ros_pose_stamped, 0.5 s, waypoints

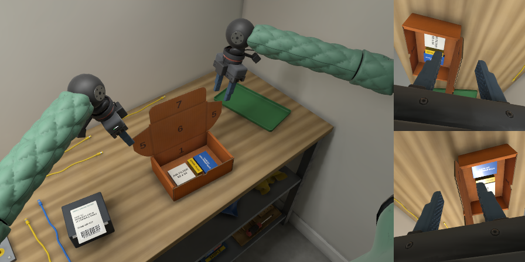R 702 -524 236, 6 23 -97, -97 24 0, 50. L 784 -180 226, -8 -33 -94, 97 -23 0, 50. Base. Camera 184 150 920, 48 -51 -72, -72 -69 1
right_pose: {position: {x: 0.7021, y: -0.5236, z: 0.2362}, orientation: {x: -0.610, y: 0.783, z: 0.073, w: 0.096}}
right_gripper: {position: 0.0497}
left_pose: {position: {x: 0.7841, y: -0.1795, z: 0.2258}, orientation: {x: 0.772, y: 0.612, z: -0.135, w: 0.106}}
left_gripper: {position: 0.0502}
base: {forward: 0.0000, left: 0.0000, turn_left: 0.000}

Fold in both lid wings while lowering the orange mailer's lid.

right_pose: {position: {x: 0.7058, y: -0.5144, z: 0.1995}, orientation: {x: -0.613, y: 0.781, z: 0.073, w: 0.093}}
right_gripper: {position: 0.0417}
left_pose: {position: {x: 0.7845, y: -0.1955, z: 0.1922}, orientation: {x: 0.772, y: 0.612, z: -0.135, w: 0.106}}
left_gripper: {position: 0.0392}
base: {forward: 0.0000, left: -0.0001, turn_left: -0.001}
